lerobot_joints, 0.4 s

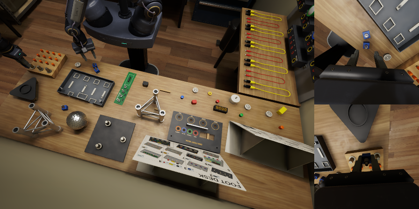R joints 30 40 1 84 -25 48 -10, 478 -449 121, 0 0 -100, -6 -100 0, 25. L joints -55 63 -5 101 -13 33 101, 308 -133 94, 0 0 -100, 60 -80 -1, 47. Torso joints 578. Base. Camera 839 422 858, -39 -7 -92, -25 97 3
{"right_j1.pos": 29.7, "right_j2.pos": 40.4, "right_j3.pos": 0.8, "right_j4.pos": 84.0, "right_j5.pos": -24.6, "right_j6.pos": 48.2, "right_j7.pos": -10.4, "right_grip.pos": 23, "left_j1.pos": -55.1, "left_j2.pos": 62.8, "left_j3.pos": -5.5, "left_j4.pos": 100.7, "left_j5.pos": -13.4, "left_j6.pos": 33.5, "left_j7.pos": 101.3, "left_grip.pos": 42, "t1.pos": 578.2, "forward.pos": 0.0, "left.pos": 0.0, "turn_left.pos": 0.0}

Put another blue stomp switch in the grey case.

{"right_j1.pos": 29.6, "right_j2.pos": 40.4, "right_j3.pos": 0.8, "right_j4.pos": 83.8, "right_j5.pos": -24.6, "right_j6.pos": 48.3, "right_j7.pos": -10.5, "right_grip.pos": 0, "left_j1.pos": -54.9, "left_j2.pos": 64.9, "left_j3.pos": -5.9, "left_j4.pos": 100.6, "left_j5.pos": -13.5, "left_j6.pos": 31.2, "left_j7.pos": 101.4, "left_grip.pos": 42, "t1.pos": 578.2, "forward.pos": 0.0, "left.pos": 0.0, "turn_left.pos": 0.0}
